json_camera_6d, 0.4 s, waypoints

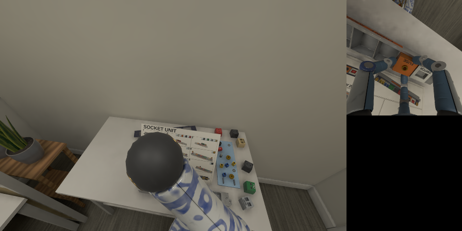R -70 365 714, -2 74 68, -99 -12 11, 42, tips 0 -27 146, 25 14 147, -27 15 147. Base. Camera 812, 0 -73 -69
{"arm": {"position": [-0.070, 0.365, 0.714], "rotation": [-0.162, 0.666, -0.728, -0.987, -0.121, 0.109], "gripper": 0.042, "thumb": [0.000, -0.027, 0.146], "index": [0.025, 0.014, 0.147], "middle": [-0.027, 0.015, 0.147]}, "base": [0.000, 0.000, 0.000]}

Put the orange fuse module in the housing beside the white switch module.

{"arm": {"position": [-0.070, 0.365, 0.713], "rotation": [-0.162, 0.667, -0.727, -0.987, -0.122, 0.108], "gripper": 0.052, "thumb": [0.000, -0.033, 0.146], "index": [0.030, 0.017, 0.147], "middle": [-0.029, 0.017, 0.146]}, "base": [0.000, 0.000, 0.000]}
